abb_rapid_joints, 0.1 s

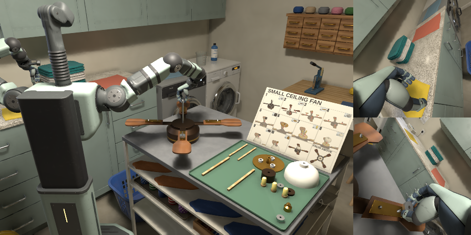R joints 145 52 -18 68 -24 -65 -85, 465 -496 149, 0 0 -100, 50 86 0, 19, tips 13 22 104, 18 53 106, 4 54 105, -10 48 102. L joints 170 62 44 123 79 -9 -28, 425 330 283, 0 0 -100, -99 -17 0, 48, tips 13 -9 104, 17 -70 106, 4 -70 105, -10 -71 103. Torso joints 727. Base. Camera -998 -497 712, 91 2 -42, 2 -100 -1
T_ROB_R: MoveAbsJ [144.8,51.7,-17.8,68.3,-23.7,-65.4,-85.4], vmax, fine, tool0;
T_ROB_R: g_MoveTo 18.9;
T_ROB_R: Set_thumb [12.7,22.2,104.3];
T_ROB_R: Set_index [17.5,53.1,105.5];
T_ROB_R: Set_middle [3.6,54.3,105.1];
T_ROB_R: Set_ring [-10.3,47.6,101.7];
T_ROB_L: MoveAbsJ [170.0,61.8,43.6,123.0,78.7,-8.7,-28.1], vmax, fine, tool0;
T_ROB_L: g_MoveTo 48.0;
T_ROB_L: Set_thumb [12.7,-9.1,104.3];
T_ROB_L: Set_index [17.3,-69.9,105.6];
T_ROB_L: Set_middle [3.5,-69.5,105.2];
T_ROB_L: Set_ring [-10.5,-70.6,102.6];
Set_torso [726.8];
Set_base [0.0,0.0,0.0];

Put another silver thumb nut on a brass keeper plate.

T_ROB_R: MoveAbsJ [142.4,52.7,-17.3,68.3,-24.6,-63.6,-86.8], vmax, fine, tool0;
T_ROB_R: g_MoveTo 3.9;
T_ROB_R: Set_thumb [12.7,36.2,100.3];
T_ROB_R: Set_index [16.9,43.4,102.6];
T_ROB_R: Set_middle [3.9,49.6,103.4];
T_ROB_R: Set_ring [-10.4,47.6,101.7];
T_ROB_L: g_MoveTo 48.2;
T_ROB_L: Set_thumb [12.6,-8.8,104.1];
T_ROB_L: Set_index [17.9,-70.3,104.8];
T_ROB_L: Set_middle [3.3,-70.0,105.7];
T_ROB_L: Set_ring [-10.4,-70.7,102.6];
Set_base [0.0,0.1,0.0];
